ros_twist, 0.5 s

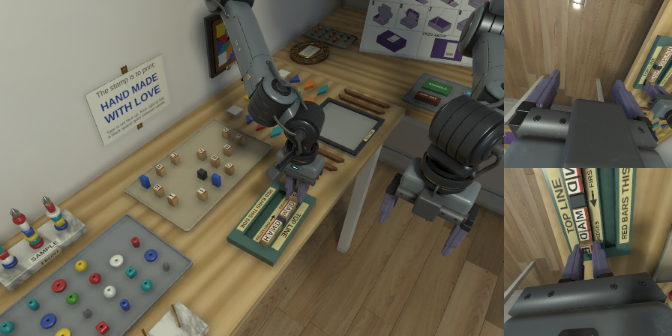R 255 -24 53, 0 0 -100, 8 -100 0, 19. L 330 240 216, 0 0 -100, 0 -100 0, 94. Base. Camera 778 247 725, -56 -43 -71, -60 80 -1

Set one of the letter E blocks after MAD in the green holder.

right_twist: {linear: {x: 0.003, y: -0.001, z: -0.028}, angular: {x: 0.00, y: 0.00, z: 0.00}}
right_gripper: {position: 0.011}
left_twist: {linear: {x: 0.000, y: 0.000, z: 0.000}, angular: {x: 0.00, y: 0.00, z: 0.00}}
left_gripper: {position: 0.094}
cmd_vel: {linear: {x: 0.000, y: 0.000}, angular: {z: 0.000}}
